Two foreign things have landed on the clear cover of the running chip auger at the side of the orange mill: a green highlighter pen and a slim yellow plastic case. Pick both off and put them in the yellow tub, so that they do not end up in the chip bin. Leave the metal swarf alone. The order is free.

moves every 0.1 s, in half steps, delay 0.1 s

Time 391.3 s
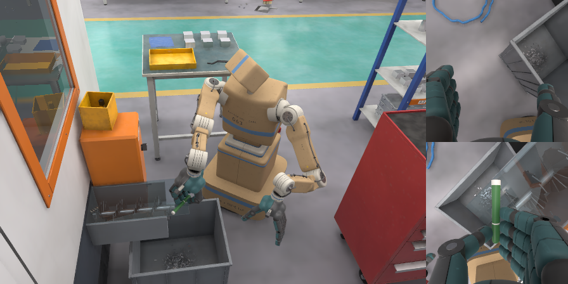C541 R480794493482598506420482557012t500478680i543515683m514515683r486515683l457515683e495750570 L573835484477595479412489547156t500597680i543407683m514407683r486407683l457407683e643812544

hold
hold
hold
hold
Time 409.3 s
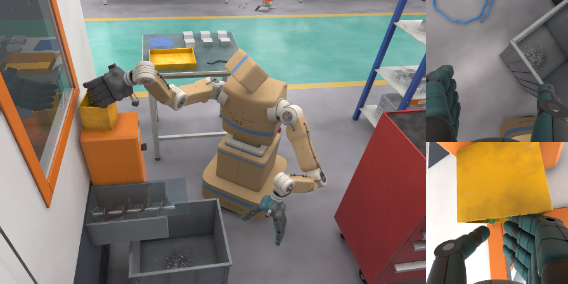C541 R383693550415548522469489405026t500472680i543524684m514524684r486524684l457524684e461721588 L573835484477595479412489547156t500597680i543407683m514407683r486407683l457407683e643812545

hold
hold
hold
R502494505497500501500
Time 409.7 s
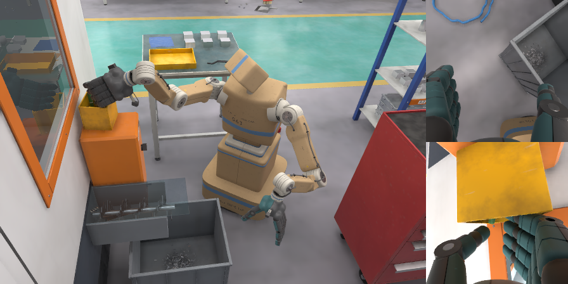C541 R383693550415548522469489405026t500472680i543524684m514524684r486524684l457524684e461721588 L573835484477595479412489547156t500597680i543407683m514407683r486407683l457407683e643812545

R504488502493500501500t500497500i500503500m500503500r500503500l500503500
R507478499486500502500t500492500i500509500m500509500r500509500l500509500
R512468499481500503500t500486500i500514500m500514500r500514500l500514500
R517460496476500505500t500482500i500517500m500517500r500517500l500517500
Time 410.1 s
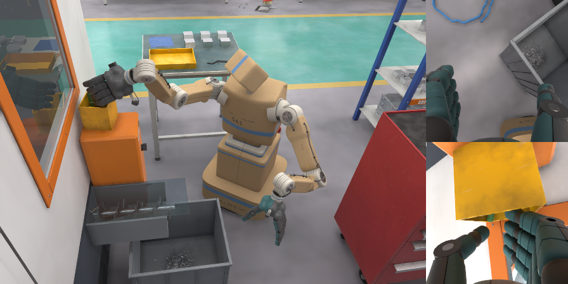C541 R384690549415548520469484406031t500470680i543527684m514527684r486527684l457527684e462719588 L572835484477595479412489547156t500597680i543407683m514407683r486407683l457407683e643812545

R519456495472500505500t500480500i500519500m500519500r500519500l500519500
R519454495470500504500t500479500i500519500m500519500r500519500l500519500
R521452496467500505500t500483500i500515500m500515500r500515500l500515500
R525452498467498505500i500509500m500509500r500509500l500509500
